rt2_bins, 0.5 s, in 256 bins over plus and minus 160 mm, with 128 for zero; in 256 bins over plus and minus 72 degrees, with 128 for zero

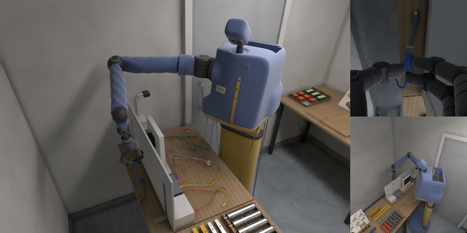R 669 -353 265, -4 11 -99, -84 54 9, 6, tips 0 -17 159, 15 15 159, -15 7 160. Base. Camera 1395 585 1389, -64 -52 -56, -62 79 -3

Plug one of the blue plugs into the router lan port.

0 150 177 222 142 120 127 255 128 128 128 128 128 128 128 128 128 128 128 128
